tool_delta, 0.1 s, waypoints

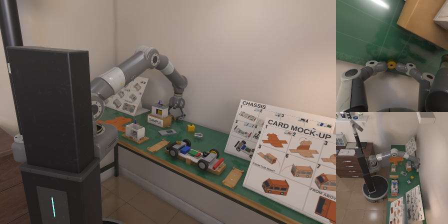R 87 525 1394, -3 98 18, -96 -8 26, 18, tips 0 -23 159, 30 124 157, 0 19 161, -30 124 157. Base. Camera 539, 2 33 95, 100 -7 0

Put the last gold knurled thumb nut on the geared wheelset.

R500500501500499501485t500512492i500493506m500478486r500493506 B500500500
